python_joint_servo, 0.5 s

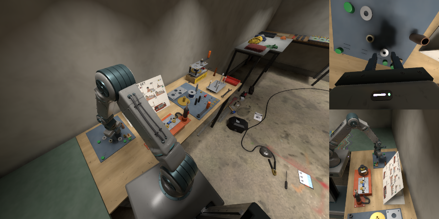R joints -14 41 10 110 -13 30 -3, 505 179 58, 0 0 -100, 59 -81 0, 41. Torso joints 594. Base. Camera -10 107 765, 57 -36 -73, -54 -84 0
arm.servo_j([-0.251, 0.717, 0.168, 1.922, -0.227, 0.523, -0.050])
arm.gripper.move(0.041)
torso.move(0.594)
base.move(0.000, 0.000, 0.000)

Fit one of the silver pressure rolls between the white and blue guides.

arm.servo_j([-0.268, 0.783, 0.147, 1.916, -0.240, 0.461, -0.038])
